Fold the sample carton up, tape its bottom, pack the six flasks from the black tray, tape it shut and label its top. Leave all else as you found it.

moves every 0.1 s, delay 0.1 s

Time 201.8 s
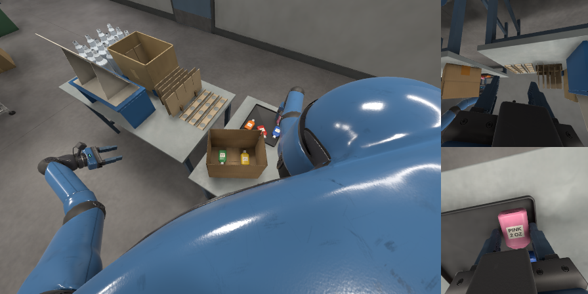C562 R601698407499600500585500447056e569615338 L367671335562557554442486581056e394625256 E470562

hold
R500500500500500500460
R500500500500500500460
R500499500500500500460
R500499499500500500460
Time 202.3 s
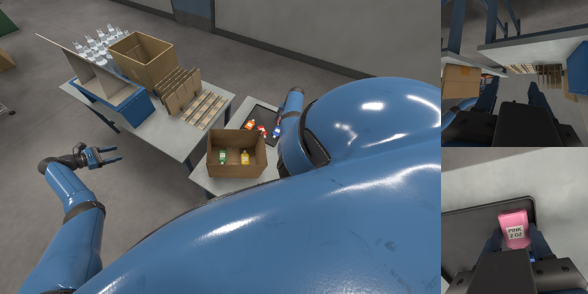C562 R601698407500600500585500447045e569615338 L367671335562557554442486581056e394625256 E470562

R500500499500500500490
R500500500500500500490
R500496501500500500490
R500479500
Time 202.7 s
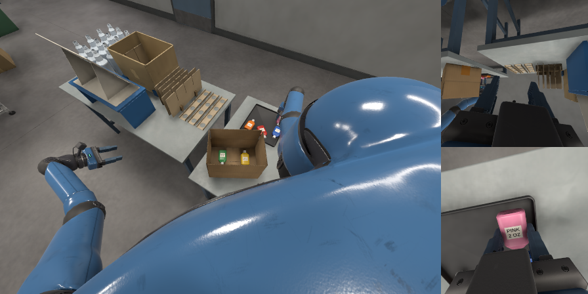C562 R601698407500600500585500447045e569615338 L367671335562557554442486581056e394625256 E470562

R500463499
R500472499
R500489499
hold
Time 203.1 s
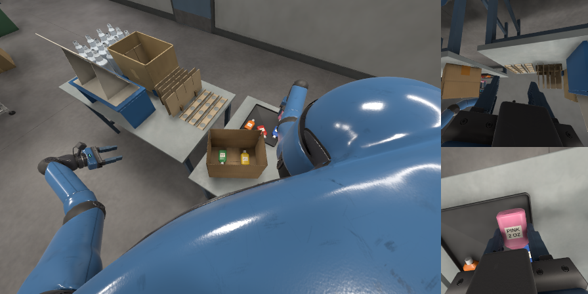C562 R601687407500600500585500447045e568619335 L367671335562557554442486581056e394625256 E470562

hold
hold
hold
hold
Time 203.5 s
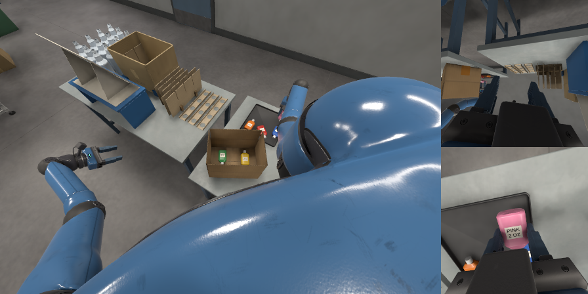C562 R601687407500600500585500447045e568619335 L367671335562557554442486581056e394625256 E470562

hold
L500499500
R500497500e499497500 L500496500e500497500
R500490500e500491500 L500490500e500490500
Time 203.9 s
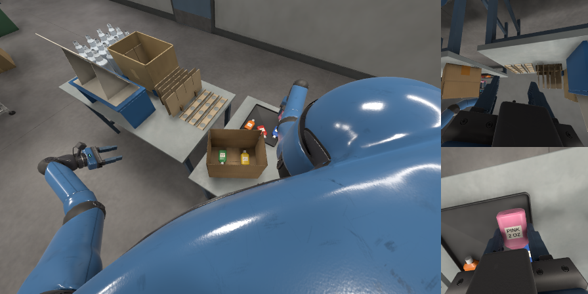C562 R601687407500600500585500447045e568619335 L367671335562557554442486581056e394625256 E470562

R500483500e500484500 L500483499e500484500
R500477499e499481499 L500477499e501481499
R500474499e499481499 L500474499e501480499
R500477499e500480500 L501477500e500480500
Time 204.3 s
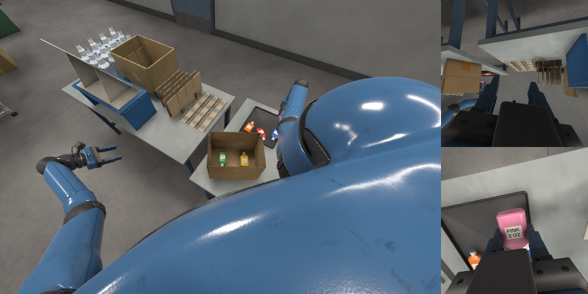C562 R601686407500600500585500447045e568620335 L367669335562557554442486580056e395625256 E470562

R500479500e500480500 L501479500e500480500
R500479501e500480500 L500480500e500480500
R500481500e500480500 L500481500e500480500
R500480499e500480500 L500480499e500480500
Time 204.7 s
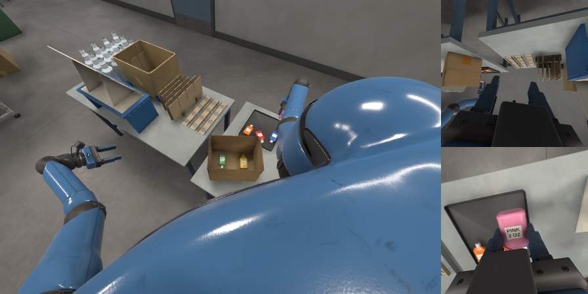C562 R601685407500600500585500447045e568619335 L367669335562557554442486581056e395625256 E470562

R500480499e500480500 L500480499e500480500
R500480500e500480500 L500480499e500480500
R500480500e500480500 L500480500e500480500
R500480500e500480500 L500480500e500480500
